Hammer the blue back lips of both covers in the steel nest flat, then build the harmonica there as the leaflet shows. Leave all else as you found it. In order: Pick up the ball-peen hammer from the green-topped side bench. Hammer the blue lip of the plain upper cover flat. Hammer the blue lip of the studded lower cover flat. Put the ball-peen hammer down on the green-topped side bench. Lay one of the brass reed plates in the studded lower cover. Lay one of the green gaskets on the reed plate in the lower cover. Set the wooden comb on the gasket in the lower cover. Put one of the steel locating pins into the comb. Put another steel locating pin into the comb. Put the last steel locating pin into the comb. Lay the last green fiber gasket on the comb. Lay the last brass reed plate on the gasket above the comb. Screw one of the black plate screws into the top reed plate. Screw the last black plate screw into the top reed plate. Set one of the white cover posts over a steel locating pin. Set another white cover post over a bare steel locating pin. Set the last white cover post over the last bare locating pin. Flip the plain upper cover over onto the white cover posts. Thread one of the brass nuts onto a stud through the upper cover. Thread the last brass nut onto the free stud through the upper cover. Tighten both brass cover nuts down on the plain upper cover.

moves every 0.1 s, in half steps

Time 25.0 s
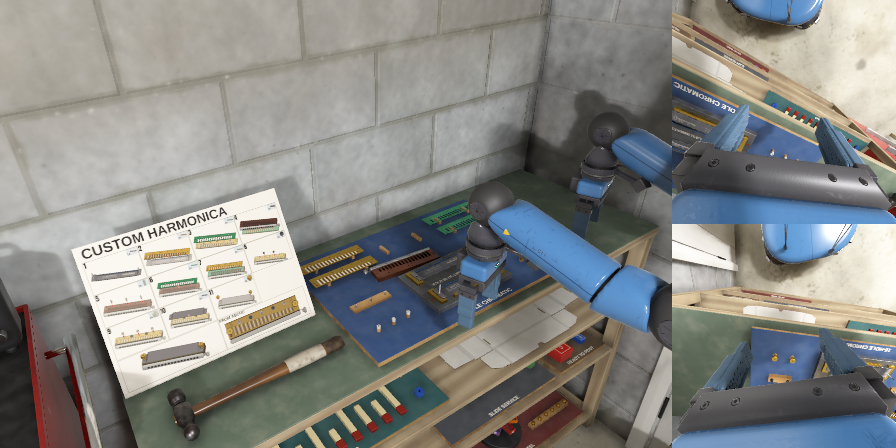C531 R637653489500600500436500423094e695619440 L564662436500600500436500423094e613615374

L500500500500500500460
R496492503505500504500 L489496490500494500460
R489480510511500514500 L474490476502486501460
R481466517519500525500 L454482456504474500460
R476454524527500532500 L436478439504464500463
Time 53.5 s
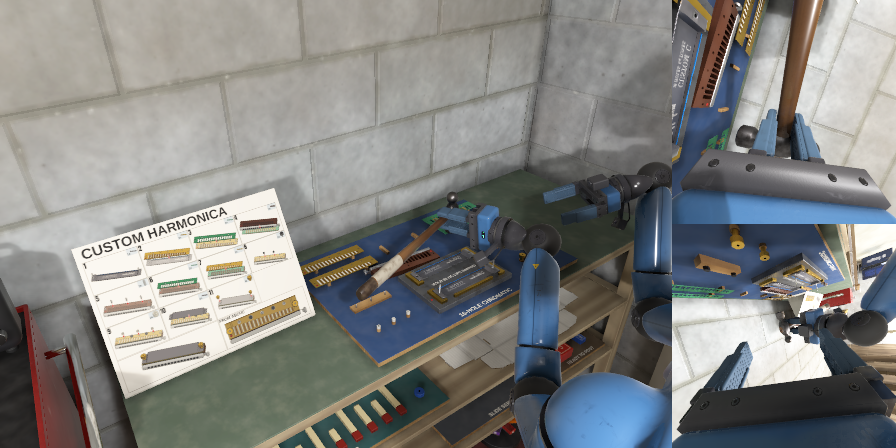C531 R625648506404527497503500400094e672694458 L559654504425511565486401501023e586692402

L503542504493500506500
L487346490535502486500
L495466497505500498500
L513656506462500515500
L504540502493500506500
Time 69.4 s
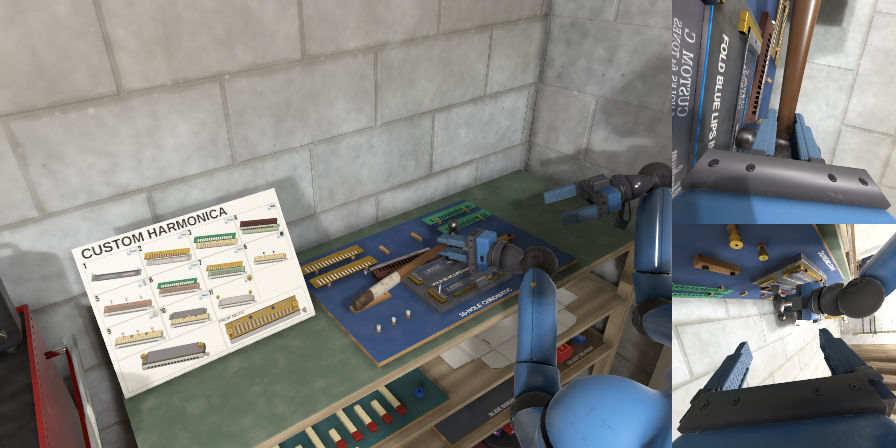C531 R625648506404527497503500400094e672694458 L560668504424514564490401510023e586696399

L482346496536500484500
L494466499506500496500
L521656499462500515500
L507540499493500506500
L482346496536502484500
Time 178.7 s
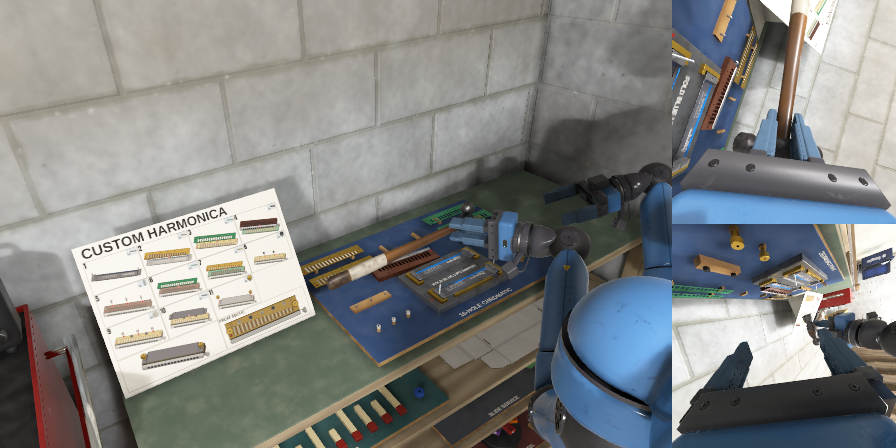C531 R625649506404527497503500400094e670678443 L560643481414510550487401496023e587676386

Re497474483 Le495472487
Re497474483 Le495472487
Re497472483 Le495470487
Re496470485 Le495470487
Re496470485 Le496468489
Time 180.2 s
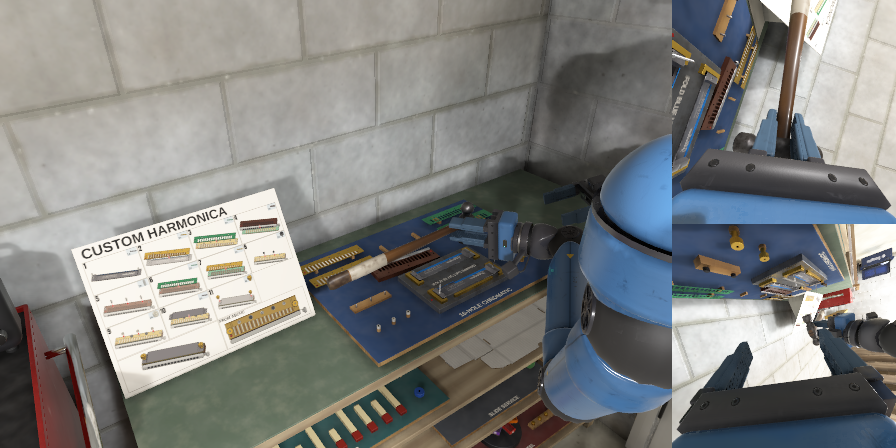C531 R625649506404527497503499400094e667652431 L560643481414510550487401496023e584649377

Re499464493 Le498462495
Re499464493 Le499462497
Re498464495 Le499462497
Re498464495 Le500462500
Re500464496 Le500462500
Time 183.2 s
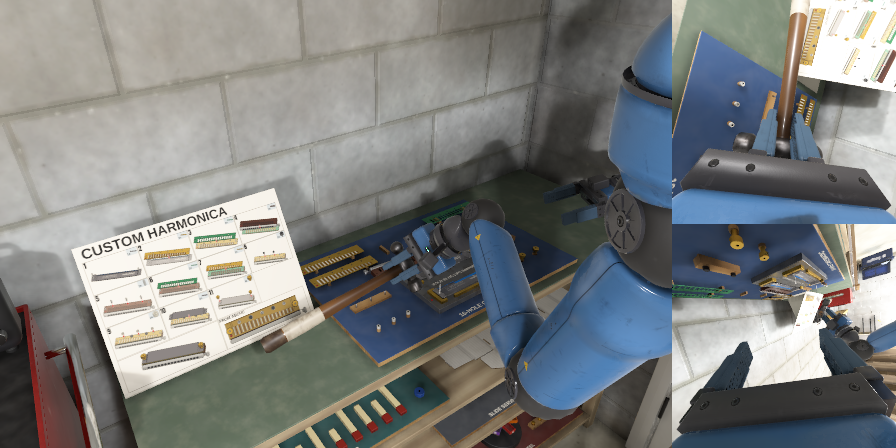C531 R625648506404527497503500400094e667629429 L525656460432568527455432558023e566633366

L433518455459502479500
L431518454459502479500
L432520452459504479500
L434518453461504479500
L434516453461504479500
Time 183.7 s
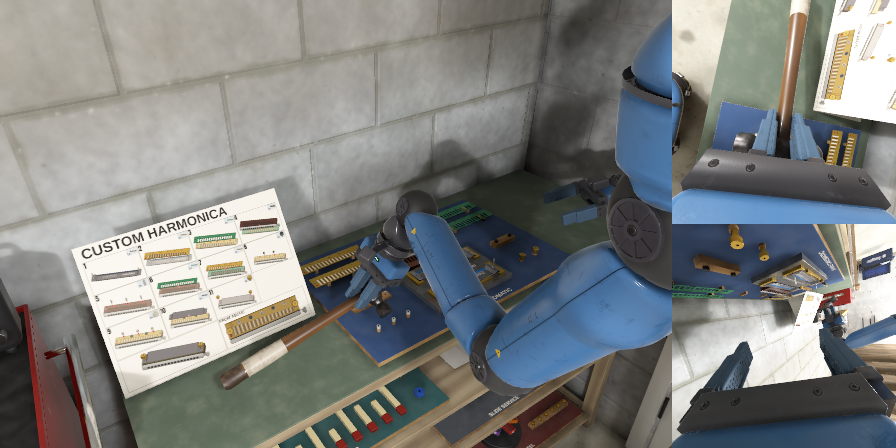C531 R625648506404527497503500400094e667629429 L505663448450586499447470579023e555629373

L432514452459504479500
L432514452459502479500
L433516455460502481500
L440522458462504482500
L460540472471504491500
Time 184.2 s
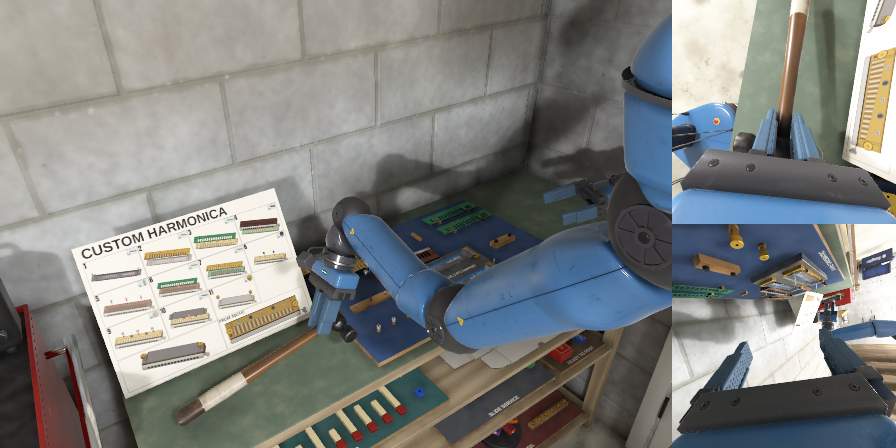C531 R625648506404527497503500400094e667629429 L485670434468587464448516584023e541619383

L480558486483502503500
L496558494490502506500
L503546499495502506500
L503534504
L503526504
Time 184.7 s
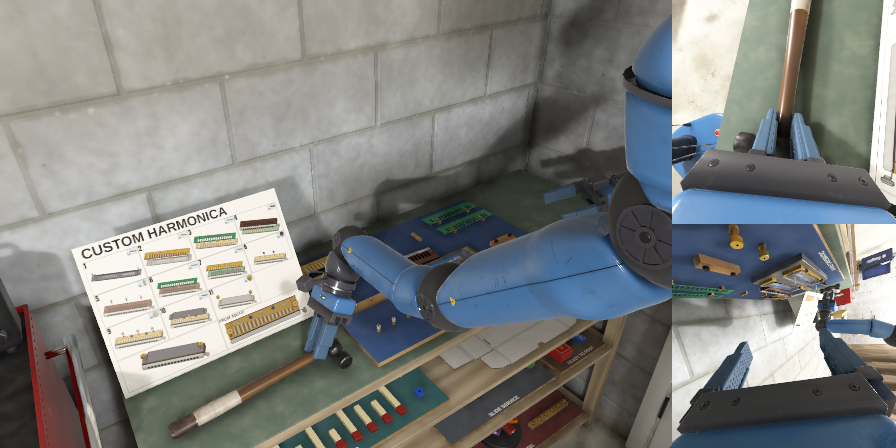C531 R625648506404527497503500400094e667629429 L484684433464583457449521583023e539614388

L501512503
hold
hold
L501500498500502500514
hold
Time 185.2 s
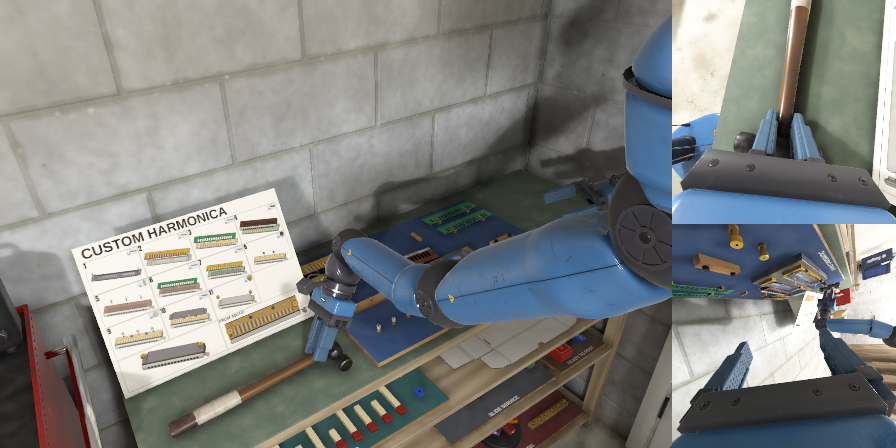C531 R625648506404527497503500400094e667629429 L484685433464583458449521584023e538613389

hold
hold
hold
hold
L502496501
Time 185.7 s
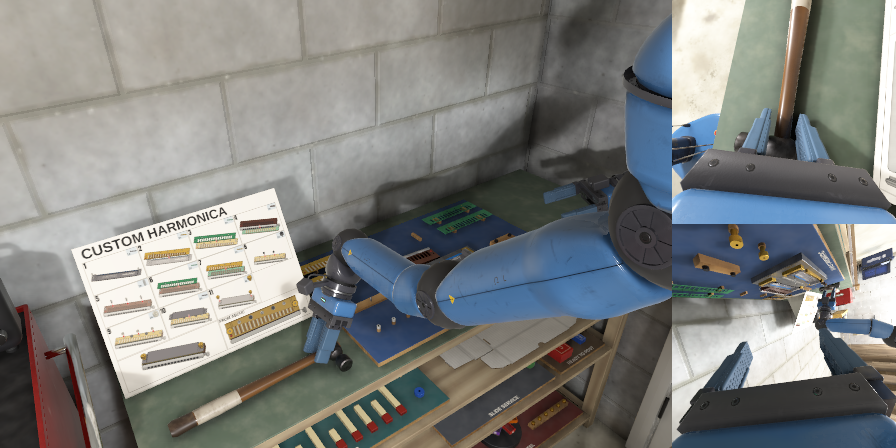C531 R625648506404527497503500400094e667629429 L484685433464583458449521584037e538613389

L505478504
L506462510501500498497
L503462508507498490500
L496470500513496482500
L489482495515494478500
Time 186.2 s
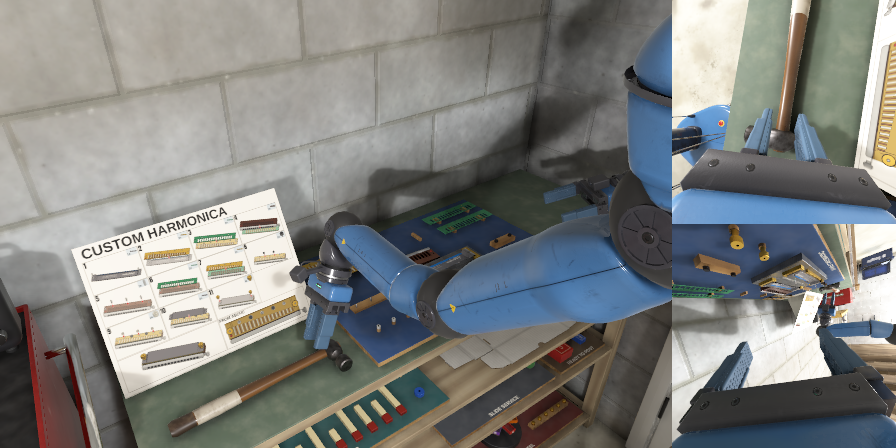C531 R625648506404527497503500400094e667629429 L484678435470588462450520584034e538615386

L487492494513494477500
L486494493513494477500
L487494494514494480500
L489494495513496482500
L490496493513496482500
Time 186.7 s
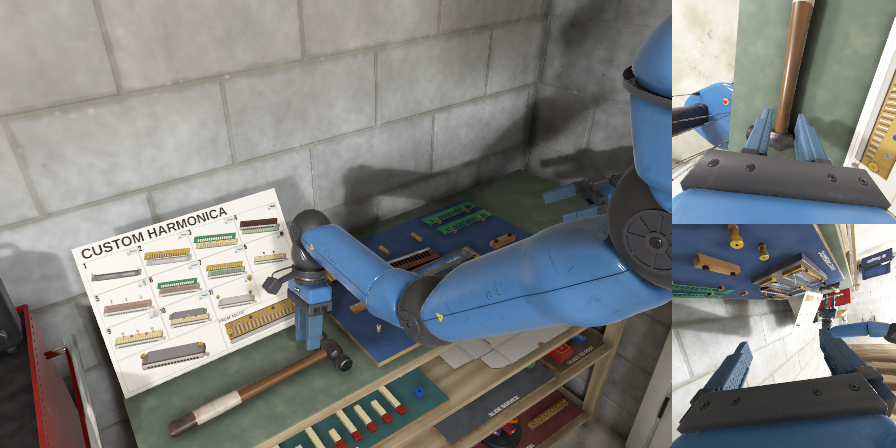C531 R625648506404527497503500400094e667629429 L481676433491596473449519584034e531615383

L490494493513496482500
L489494495511496481500
L489494495510496483500
L491496496509496485500
L495498497
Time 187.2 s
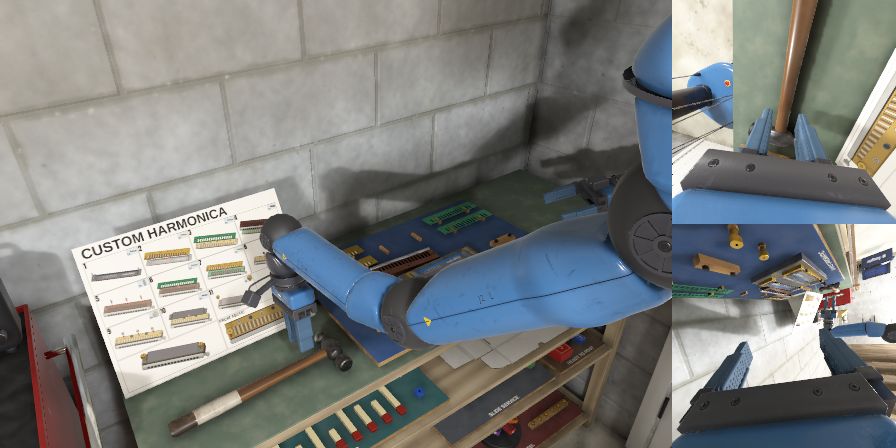C531 R625648506404527497503500400094e667629429 L478675431509598484449519584034e525613380

L498498499502498496500
hold
hold
L515512505
L530526512500498500500
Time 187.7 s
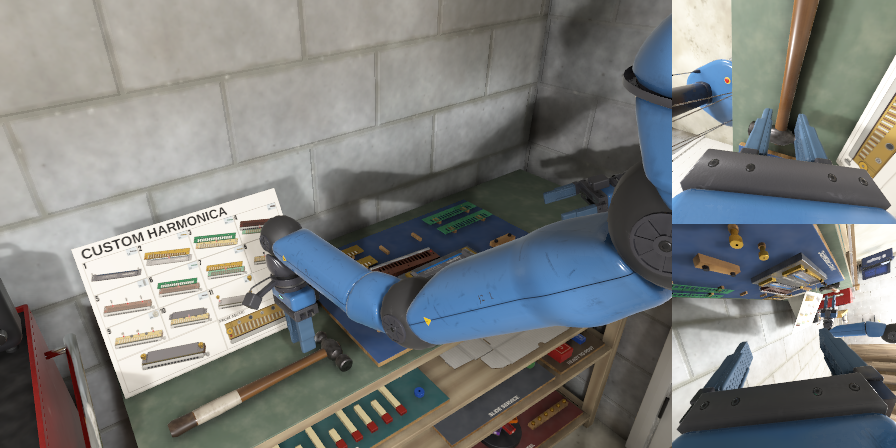C531 R625648506404527497503500400094e667629429 L480676432510598484449519584034e525613380

L535532514500496500500
L532532513
L522532506501498503500
L510532498
L504530495
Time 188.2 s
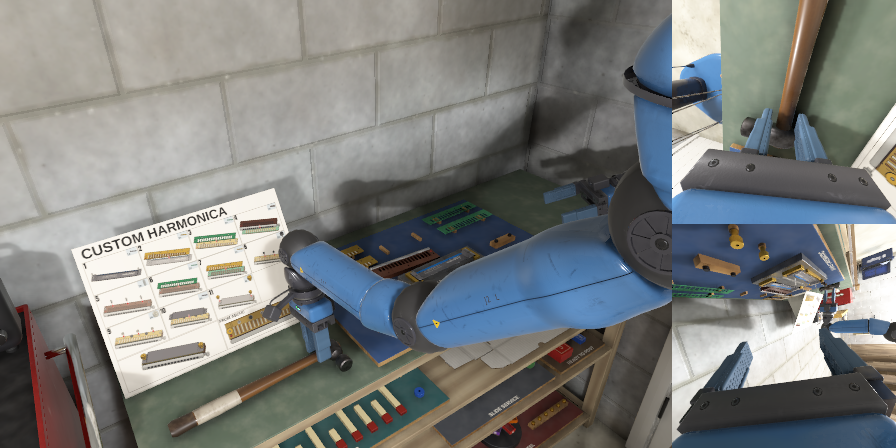C531 R625648506404527497503500400094e667629429 L486685434509598484446518583034e529615380

L503528495
L502518496
hold
L501504498498500499467
hold
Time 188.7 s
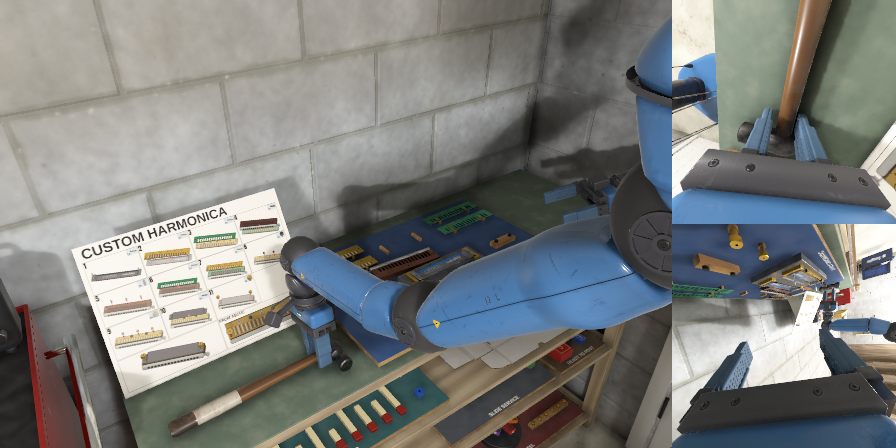C531 R625648506404527497503500400094e667629429 L486688434509598485447518583034e528615380

hold
hold
hold
hold
L500496500
L500484500
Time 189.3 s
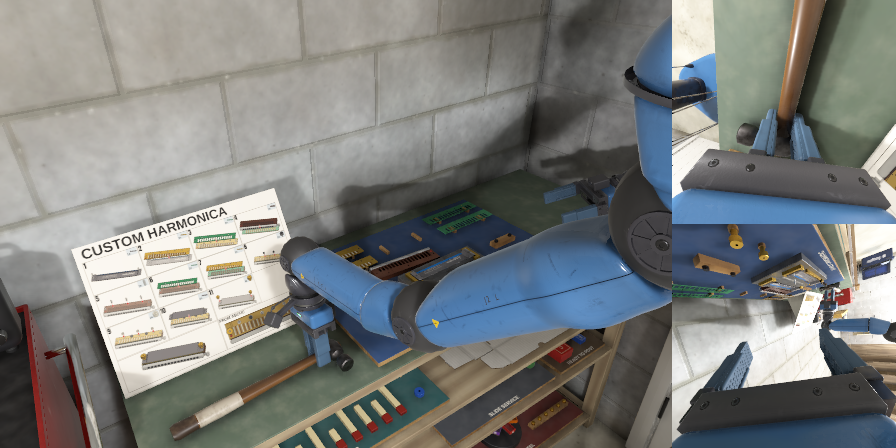C531 R625648506404527497503500400094e667629429 L486688434509598484447518583023e528615380

L500472500
L500466500
L503470499
L503482499
L500492500
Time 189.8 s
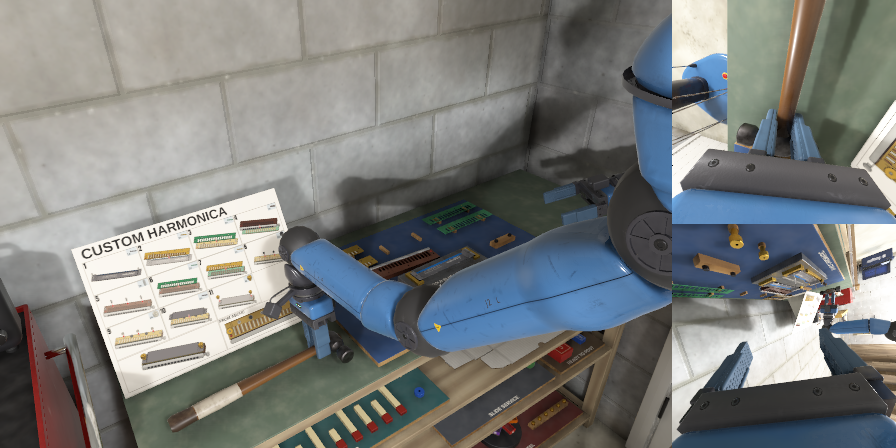C531 R625648506404527497503500400094e667629429 L487682434510598484447518583023e529616380

hold
hold
hold
L511480510511500505500
L522462519521500512500
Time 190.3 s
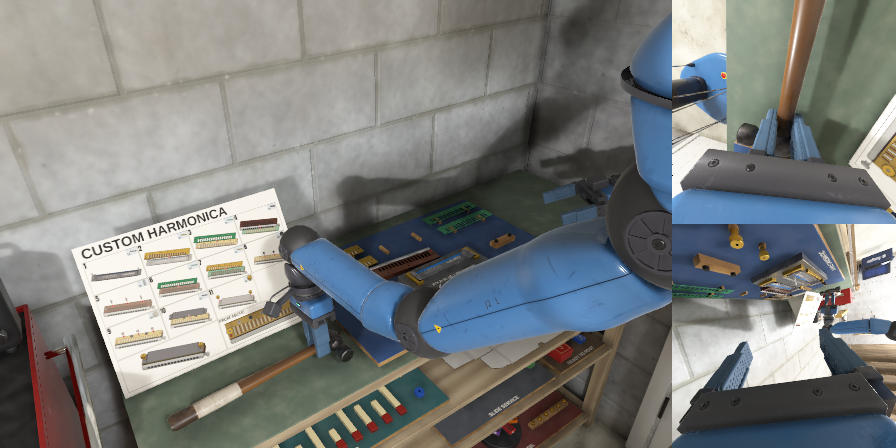C531 R625648506404527497503500400094e667629429 L486682434509598485446517583023e531618378

L532448526527500517500
L540436532534500521500
L546432539538498522500
L549436545538498522500
L555444552538496522500
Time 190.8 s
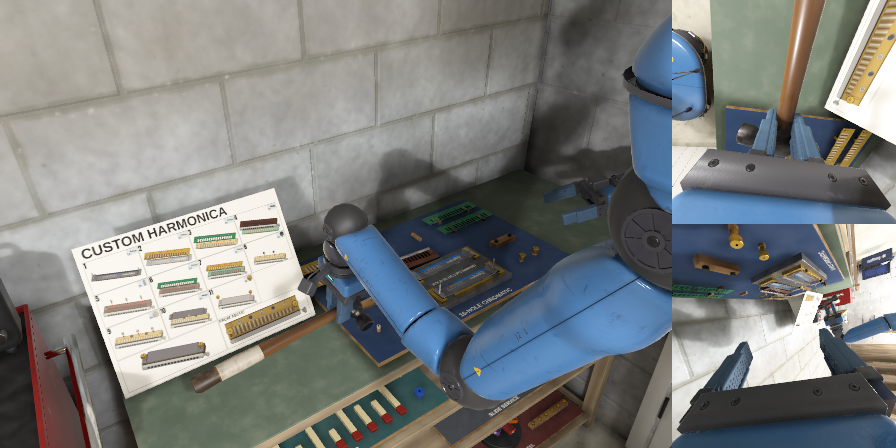C531 R625648506404527497503500400094e667629429 L498665445488597520446477581023e545630367

L562452560538494522500
L568462567538492522500
L572470572537490520500
L574474573538488518500
L575474571535488519500
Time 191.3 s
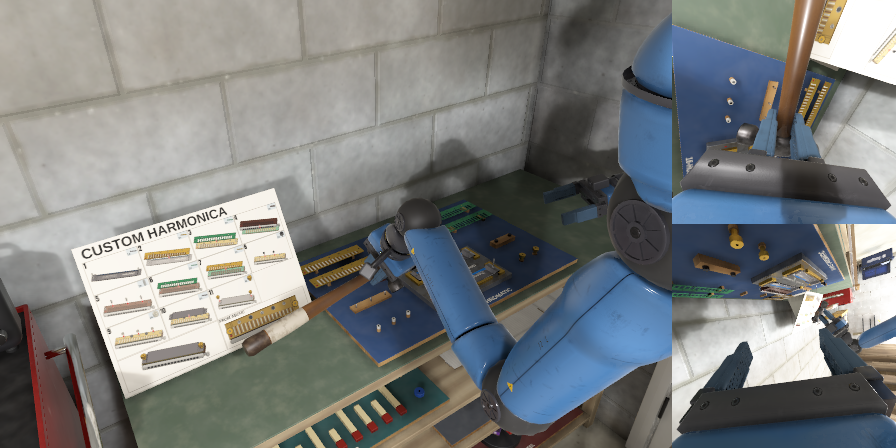C531 R625648506404527497503500400094e667629429 L515657461469582547447444564023e558635361

L575474571535488519500
L573476570537488520500
L573476570537488520500
L575472571535488519500
L575472571535490519500
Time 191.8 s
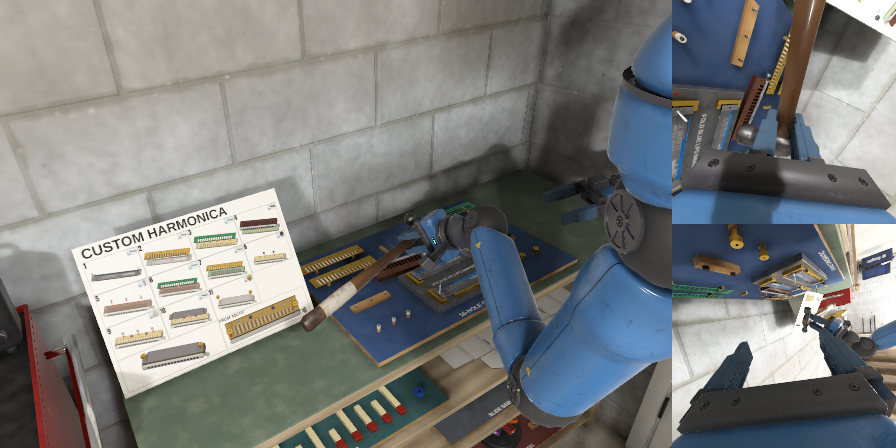C531 R625648506404527497503500400094e667629429 L537650483447552567455416529023e567634365

L576472569535490519500
L573474565535488519500
L567474560532490517500
L554478545524494514500
L536484530517494510500
